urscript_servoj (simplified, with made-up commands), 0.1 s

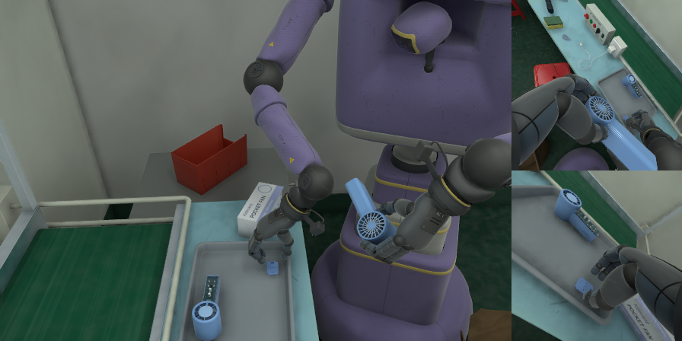R joints 53 22 -80 69 26 -87 122, 527 -234 47, -2 5 -100, 39 -92 -5, 32, tips 17 18 105, 26 65 106, 7 65 106. L joints 64 9 -56 59 -109 65 -117, 590 -24 251, -39 -72 -57, -83 0 56, 46, tips 11 -12 105, 26 -74 107, 7 -74 107. Torso joints 374. Camera 1163 26 761, -74 -34 -58, -39 92 -4
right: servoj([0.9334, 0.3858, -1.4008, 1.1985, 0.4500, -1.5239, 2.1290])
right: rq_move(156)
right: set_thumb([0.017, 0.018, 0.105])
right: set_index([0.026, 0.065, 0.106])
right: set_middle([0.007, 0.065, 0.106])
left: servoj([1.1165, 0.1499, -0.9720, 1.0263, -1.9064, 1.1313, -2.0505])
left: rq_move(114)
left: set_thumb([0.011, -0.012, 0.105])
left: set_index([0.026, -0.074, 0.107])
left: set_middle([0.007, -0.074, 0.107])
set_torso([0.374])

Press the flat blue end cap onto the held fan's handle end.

right: servoj([0.9295, 0.3853, -1.3973, 1.1867, 0.4514, -1.5080, 2.1241])
right: rq_move(172)
right: set_thumb([0.017, 0.019, 0.105])
right: set_index([0.026, 0.063, 0.106])
right: set_middle([0.007, 0.063, 0.107])
left: servoj([1.1166, 0.1498, -0.9715, 1.0256, -1.9052, 1.1320, -2.0508])
left: rq_move(161)
left: set_thumb([0.013, -0.040, 0.098])
left: set_index([0.026, -0.052, 0.102])
left: set_middle([0.008, -0.062, 0.105])
